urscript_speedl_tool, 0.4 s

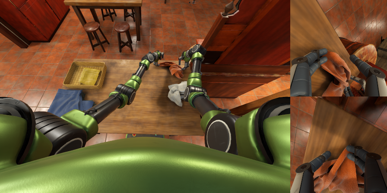R 343 718 637, -1 100 1, 46 2 -89, 39, tips 0 -28 145, 12 28 146, -12 29 147. L 141 700 685, 37 84 41, 56 -55 62, 56, tips 0 37 145, 12 -36 146, -12 -36 147. Base. Head 0 66. Camera 1537, 0 91 41, 100 0 0

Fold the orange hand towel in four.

speedl(in_tool([0.000, 0.013, 0.000, 0.00, 0.00, 0.00]), a=5) # right
rq_move(201) # right
set_thumb([0.000, 0.012, 0.000]) # right
set_index([0.000, -0.014, 0.000]) # right
set_middle([0.000, -0.013, 0.000]) # right
speedl(in_tool([-0.008, 0.005, 0.004, 0.00, 0.00, 0.00]), a=5) # left
rq_move(134) # left
set_thumb([0.000, 0.000, 0.000]) # left
set_index([0.000, 0.000, 0.000]) # left
set_middle([0.000, 0.000, 0.000]) # left
set_base([0.000, 0.000, 0.000])
set_head([0.00, 0.00])
